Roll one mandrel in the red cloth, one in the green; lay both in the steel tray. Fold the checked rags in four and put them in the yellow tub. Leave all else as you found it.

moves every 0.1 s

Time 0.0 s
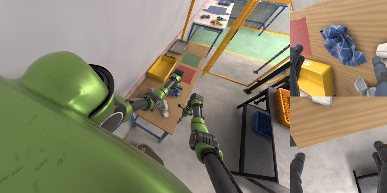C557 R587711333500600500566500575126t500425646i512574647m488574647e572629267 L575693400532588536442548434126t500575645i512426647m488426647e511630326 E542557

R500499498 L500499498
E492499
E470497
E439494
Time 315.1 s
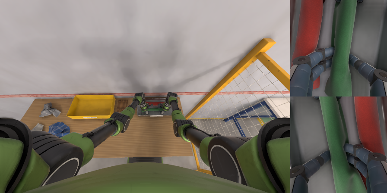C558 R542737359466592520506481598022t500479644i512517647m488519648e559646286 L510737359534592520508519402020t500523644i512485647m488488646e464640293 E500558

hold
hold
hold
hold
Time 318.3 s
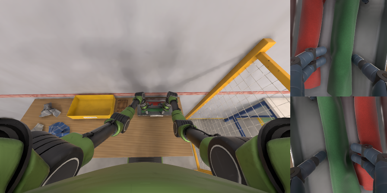C558 R542735358467592519506482598047t500468645i512531646m488532646e559646285 L510735358533592520507518402047t500532646i512469647m488468647e464640292 E500558

R499480498506502500500 L500478498506498500500t500501500m500499500
R499473497507503501500t500498500i500502500m500501500 L499471497508496500500t500502500i500498500
R499471496507506502500 L498469496508493499500m500499500
R500472496506509503500 L497470495506490497500
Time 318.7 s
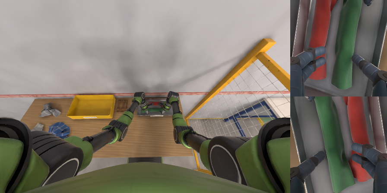C558 R542727358467590527509475596049t500466645i512533646m488532646e559650276 L510727358533590529512526404049t500534646i512468647m488468647e461647281 E500558

R501476497504512504500 L494473496503486495500
R502479497502514505500 L489476497501484494500
R503481498500516506500 L484479497500483493500
R503482497500516507500 L480480496500482493500
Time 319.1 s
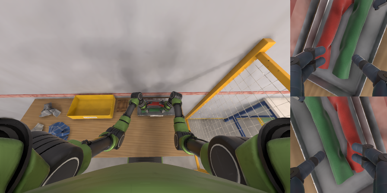C558 R542719358467588535526472593050t500466645i512533646m488533647e559652269 L507718358532587537530527409050t500534646i512467647m488467647e456650272 E500558

R504484496500516507500 L476482494500482493500
R505485496500516507500 L473482494500482493500
R505486496500516507500 L471484494500482493500
R506487496500516507500 L469484494500482493500
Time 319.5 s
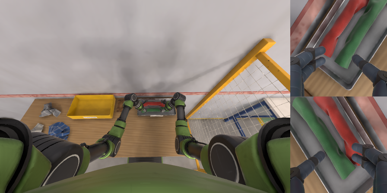C558 R544714357467585541546476586050t500466645i512533646m488533647e560653264 L498712356531585543551524417050t500534646i512467647m488467647e451653263 E500558

R507488496500516507500 L469485494500482493500
R507487496500517506500 L469484494500482494500
R508487495500517506500 L469484493500483494500
R508486495500516507500 L470484493500483494500
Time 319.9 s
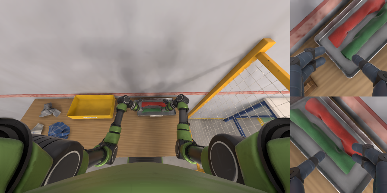C558 R547710356470583547564480575050t500466645i512533646m488533647e560654258 L488706355527583549569518430050t500534646i512467647m488467647e448655254 E500558

R509486494500516507500 L470484492499483495500
R509485495500516506500 L471484492499484496500
R509484493499517505500 L470483491500484497500
R510483493499517505500 L469484490500484497500
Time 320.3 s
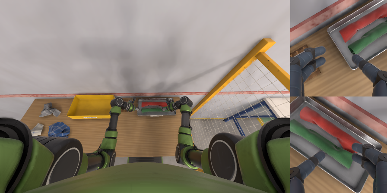C558 R550705355474581553578486561050t500466645i512533646m488533647e559655252 L477701352522582553583514445050t500534646i512467647m488467647e447655246 E500558

R511482491499517504500 L468484489500484497500
R513482490499517504500 L467484488499484496500
R514482487499517503500 L466484488499484496500
R516482486499517503500 L465484487499484496500
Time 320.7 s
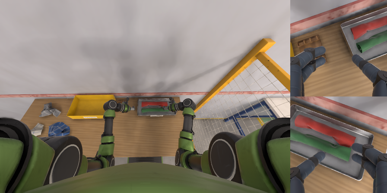C558 R555698352481581556590491543050t500466645i512533646m488533647e557655245 L466695349515582556592509462050t500534646i512467647m488467647e448655238 E500558

R518482485499517503500 L464485487500484497500
R519481485499517504500 L463485486500484497500
R520480484499517504500 L463485485500484497500
R520481483498517503500 L462485485500484497500
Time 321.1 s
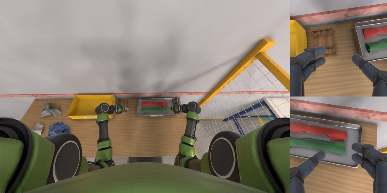C558 R561692347489581558597496524050t500466645i512533646m488533647e555655239 L453690344508581558598505480050t500534646i512467647m488467647e450654232 E500558

R520482483498516503500 L464487485499485497500
R519483484499515503500 L466488486499486497500
R516486487500512502500 L472490488499488498500
R511489490500509501500 L479493491500491499500
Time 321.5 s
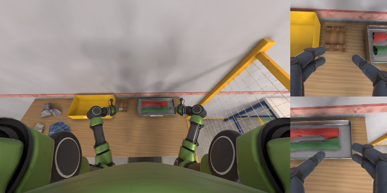C558 R568686342497582558600500507050t500466645i512533646m488533647e552654234 L441686340501582558600501497050t500534646i512467647m488467647e454653229 E500558

R507494494 L488496494
R503497496 L494498497500498500500
R501499498500501500500
hold
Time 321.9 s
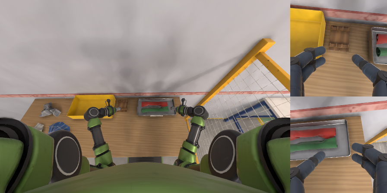C558 R570685341499582557600500502050t500466645i512533646m488533647e551654232 L437685339499582558600500501050t500534646i512467647m488467647e455653229 E500558

hold
hold
B497501500
B487505500
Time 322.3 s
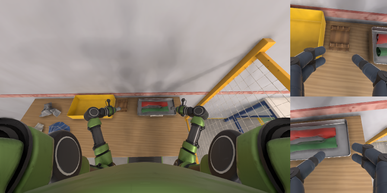C558 R570685340499582557600500502050t500466645i512533646m488533647e551654232 L437685338499582557600500501050t500534646i512467647m488467647e455653228 E500558

L500499498 B473510501
B460514501
B451517501
B446519502
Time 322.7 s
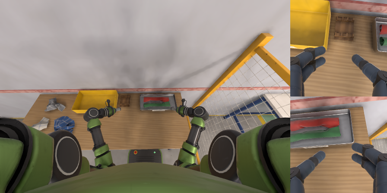C558 R570685339499582558600500502050t500466645i512533646m488533647e551653233 L437685337499582558600500501050t500534646i512467647m488467647e456653230 E500558

B445519502
B448518501
B456515501
B467511501
